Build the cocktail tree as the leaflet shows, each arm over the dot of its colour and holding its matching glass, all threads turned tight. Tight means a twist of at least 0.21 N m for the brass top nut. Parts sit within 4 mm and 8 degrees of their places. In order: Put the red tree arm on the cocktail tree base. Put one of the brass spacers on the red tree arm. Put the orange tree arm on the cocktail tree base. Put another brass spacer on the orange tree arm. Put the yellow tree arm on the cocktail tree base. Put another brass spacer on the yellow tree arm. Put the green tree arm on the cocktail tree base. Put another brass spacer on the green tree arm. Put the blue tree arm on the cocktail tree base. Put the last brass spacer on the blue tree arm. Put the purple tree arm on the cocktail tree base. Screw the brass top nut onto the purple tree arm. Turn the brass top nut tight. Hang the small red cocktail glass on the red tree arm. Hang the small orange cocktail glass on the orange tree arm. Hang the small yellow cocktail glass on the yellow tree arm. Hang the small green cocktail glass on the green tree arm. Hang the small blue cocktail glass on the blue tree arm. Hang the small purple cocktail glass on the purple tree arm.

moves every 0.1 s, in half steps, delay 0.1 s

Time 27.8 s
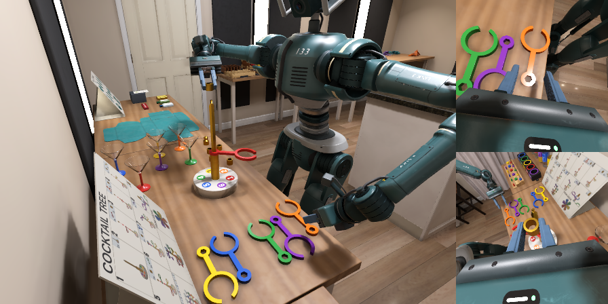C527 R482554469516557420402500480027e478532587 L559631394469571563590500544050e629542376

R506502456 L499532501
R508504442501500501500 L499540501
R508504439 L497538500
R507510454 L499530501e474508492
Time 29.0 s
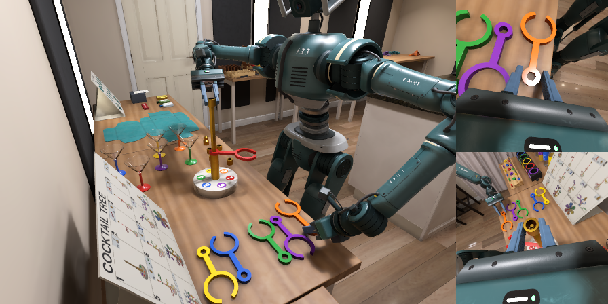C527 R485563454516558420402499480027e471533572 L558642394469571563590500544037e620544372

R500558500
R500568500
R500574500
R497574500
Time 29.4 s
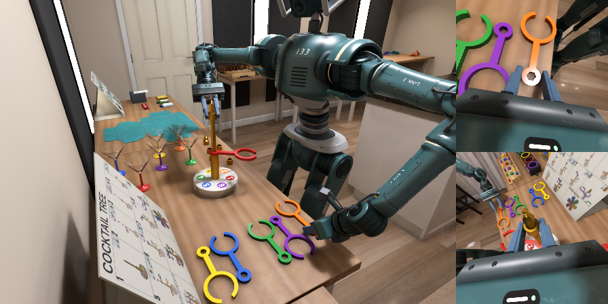C527 R485575454516558420402500480027e471537572 L558642394469571563590500544037e620544372

R499574499
R500574500
R500574500
R500570500e500524489
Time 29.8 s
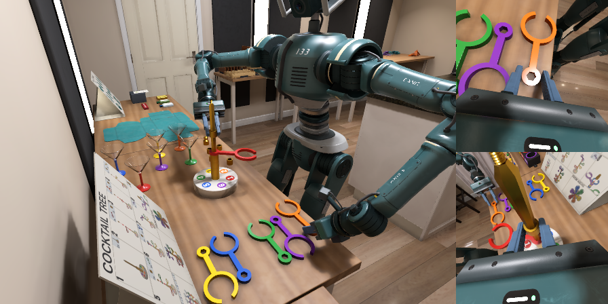C527 R485593454517558420402500479027e471545571 L558642394469571563590500544037e620544372

R500562500e500520489
R500544500501502501500
R500528500
R500514500
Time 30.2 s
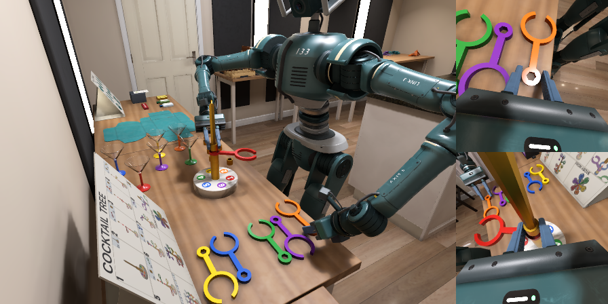C527 R485604454516558420402499480027e471550569 L558642394469571563590500544037e620544372

hold
hold
hold
R499500501500500500515
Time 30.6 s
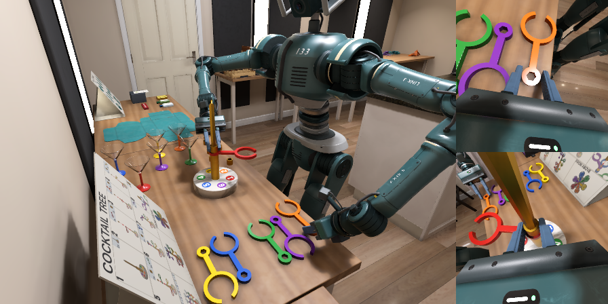C527 R485606454516558420402499480027e471551568 L558642394469571563590500544037e620544372

hold
R500500500
hold
R499492510 L499486501
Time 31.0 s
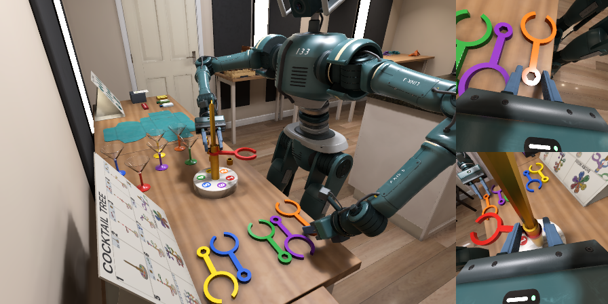C527 R485606454516558420402499480042e471551569 L558642394469571563590500544037e620544372

R494480527 L494462503500502500500
R492468544 L485438510501508501500
R493466554500498500500 L472424521501516501500
R499480554501496499500 L457416531504524501500
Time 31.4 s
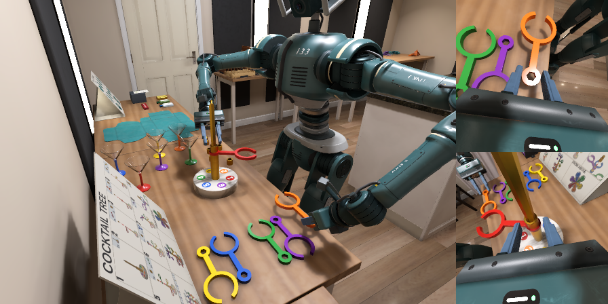C527 R483601460516558420402499480042e472549574 L556633396471571565592500540037e624543374

R509504546503494500500 L445408539506530500500
R519532545507490501500 L436406545506534500500
R530558556510486501500 L434406545504534501500
R536574567509484503500 L431408548504532501500
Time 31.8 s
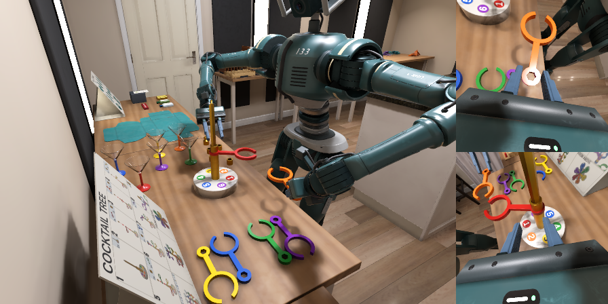C527 R486603471520561423403499475042e476548584 L544614404487569571598499519037e620542372

R544582573510482504500 L430410549504532501500
R545584575511482502500 L428414551501532501500
R542582575511482502500e522512529 L425418551500530500500
R535572565510484504500e516506521 L421420552500528500500
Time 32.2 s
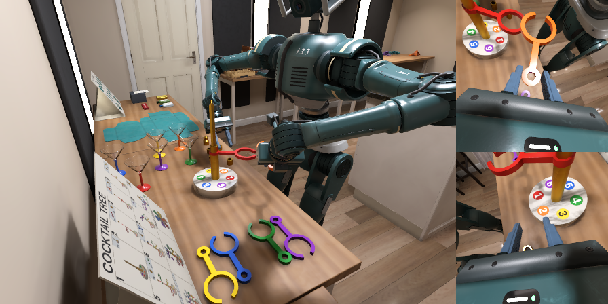C527 R495621487528567431407500462042e482553592 L529595414504568573600500495037e602539368

R527554550507488504500 L420422554499526501500
R518534530506492503500 L420424554499526501500
R508514512 L421428552499528501500
L421428552499528501500
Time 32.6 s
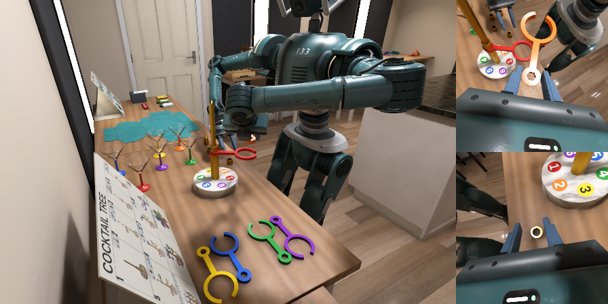C527 R500630496532570436410500456042e485554595 L515580424517569571597500477037e578533370

L420428554499528501500e385464556
L420428554499528501500e391454570
L421430552499526501500e393458583
L429438546499522501500
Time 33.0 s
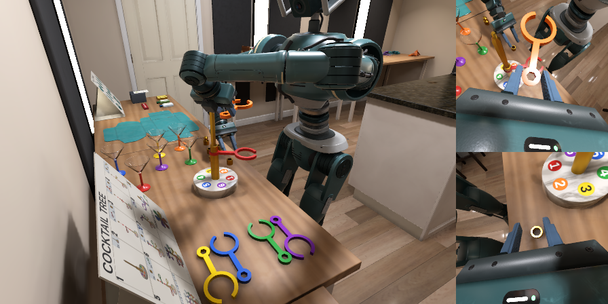C527 R500631496532571437411500455042e485554595 L495563436532570564589500455037e553525382

R500500500 L448452536499518501500
L470472521499512501500
L486490509
hold
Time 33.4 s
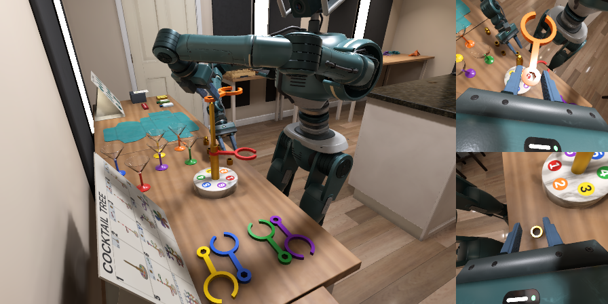C527 R500631496532571437411500455042e485555595 L486554443539571559583500445037e538520397

hold
hold
R497518500 L501500523
R496538499 L502500545
